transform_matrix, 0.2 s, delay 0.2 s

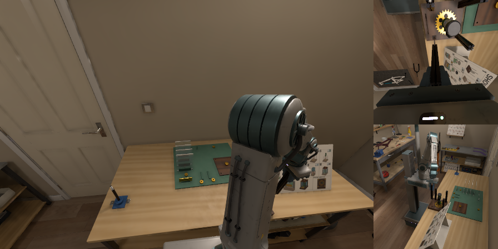R 313 -348 298, 2 -28 -96, 100 3 1, 20. Base. Camera 12 142 811, 83 -7 -55, -9 -100 0
matrix: -0.028 0.999 0.021 0.313 0.961 0.033 -0.276 -0.348 -0.276 0.012 -0.961 0.298; gripper: 0.020
base: 0.000 0.000 0.000

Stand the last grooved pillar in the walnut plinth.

matrix: -0.029 0.999 0.020 0.312 0.960 0.033 -0.276 -0.349 -0.277 0.011 -0.961 0.202; gripper: 0.009
